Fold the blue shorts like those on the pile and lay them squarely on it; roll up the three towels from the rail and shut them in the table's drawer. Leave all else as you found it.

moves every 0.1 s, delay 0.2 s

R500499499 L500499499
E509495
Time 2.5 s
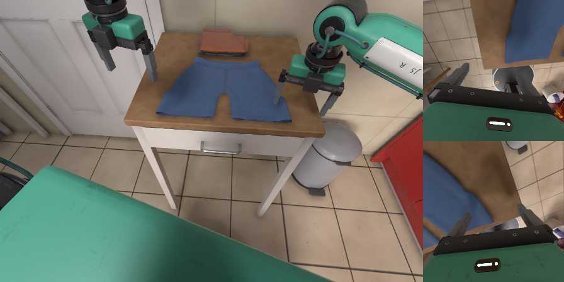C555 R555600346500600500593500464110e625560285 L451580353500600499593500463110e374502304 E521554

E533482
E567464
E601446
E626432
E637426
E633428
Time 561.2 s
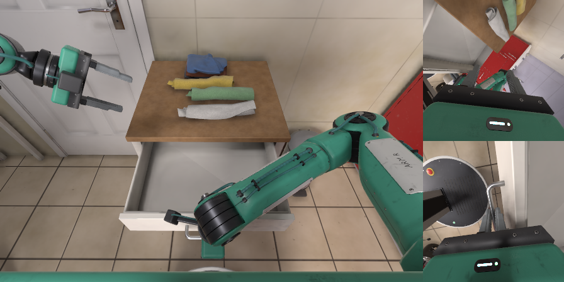C551 R496650285490599510499490599010e583590324 L449578345581556520542422546064e346579270 E500550

R500500492498501500500
hold
R500500496
hold
hold
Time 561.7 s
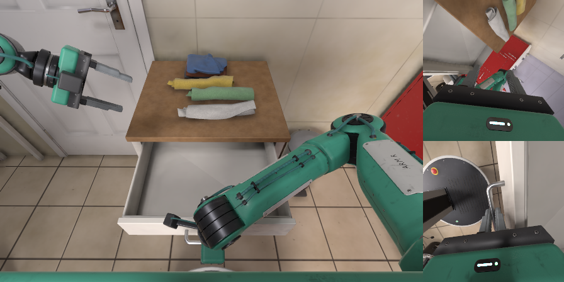C551 R496650282490599508499492600010e582592324 L449578345581556520542422546064e346579270 E500550

R501499499500500500500
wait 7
R501499499500500500510
hold
hold
R500500499
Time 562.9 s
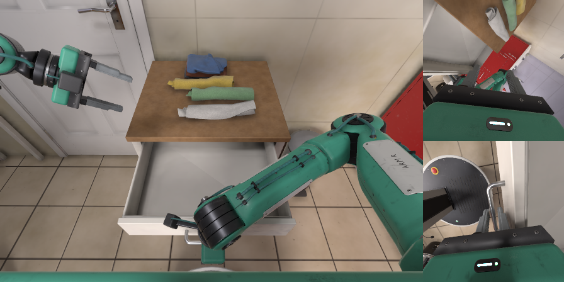C551 R496650282490599508499492600020e582591324 L449578346581556520542422546064e346579270 E500550

R500500498499501501500
R500495497
R501488497
R502480498
R503475498
R502480499
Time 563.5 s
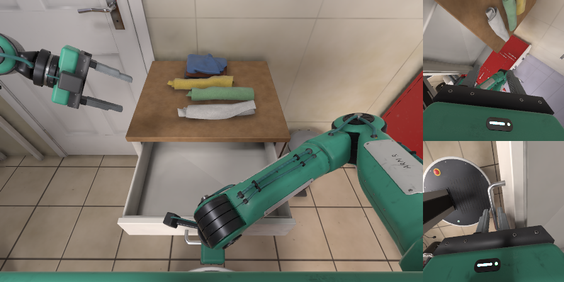C551 R496648282489599507500493600020e583591324 L449578346581556520542422546064e346579270 E500550

hold
R501499499
hold
R501499499500500500540
R501497499500500500540
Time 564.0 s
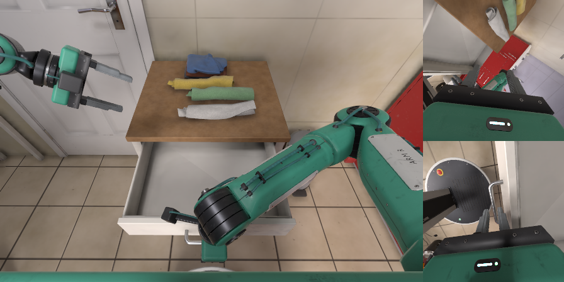C551 R497641281489599507500493600020e582587326 L449578346581556520542422546064e346579270 E500550

R502494500500500500540
R504487501500500501521
R505480503500500502500
R507474505500500502500
R509470508499500502500
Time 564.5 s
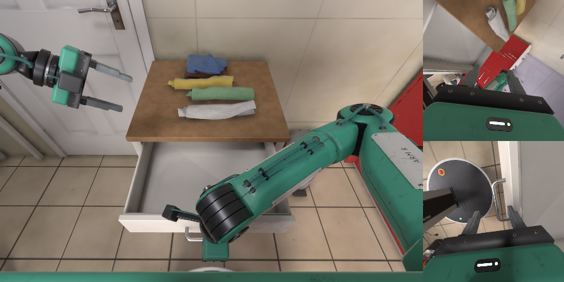C551 R498636282488599506500494600064e584584326 L449578346581556520542422546064e347579270 E500550

R511468514499500502500
R512468520500500502500
R514469529500500502500
R514471537500500502500
R514475541500500502500
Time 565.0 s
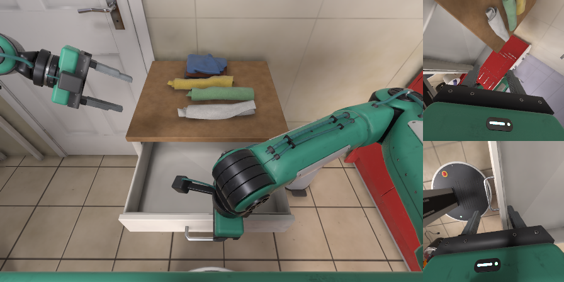C551 R503620291485599505500495600064e597573325 L449578346581556520542422546064e346579270 E500550

R514478543
R514481544501500501500
R514484545502500501500
R514486547
R514487549502500500500e512490493
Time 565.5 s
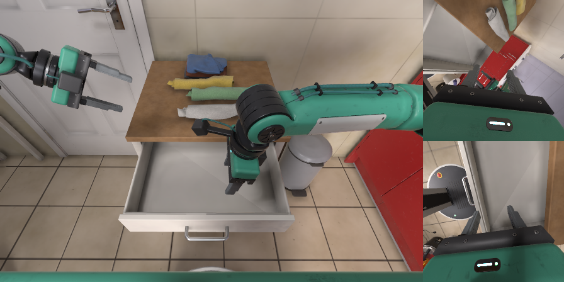C551 R510609314482598505500494600064e612565318 L449578346581556520542422546064e346579270 E500550

R514489549e508491495
R514489551502501500500e507493496
R513490552502501500500
R512492552502500500500
R511494550502500500500
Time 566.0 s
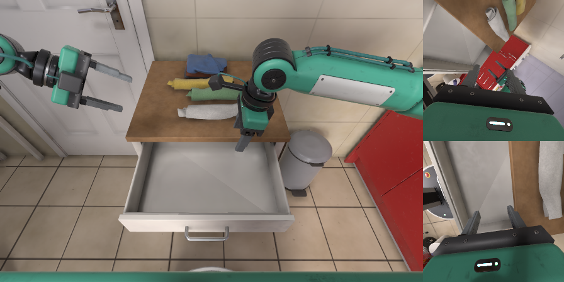C551 R516603341483598508500492600064e616562316 L449578345580556520542422546064e346579270 E500550

R510495549503500500500
R509497547
R507499545502500500500e487498508
R507500544e485497509
R506500544502500500500e483498510
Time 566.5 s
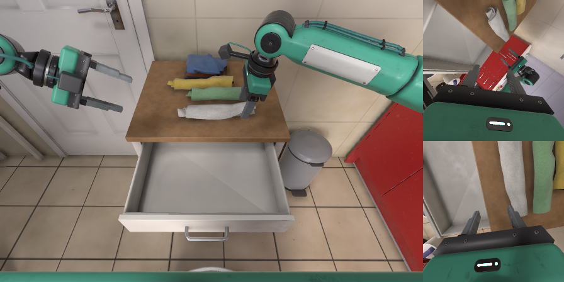C551 R521602365482598510500490600064e614561317 L449578345580556520542422546064e346579269 E500550

R506500543e482500510
R505501542502501500500e482501509
R505502541502501500500e478500511
R504503539502500500500e478502510
R502503534502500500500e480501508
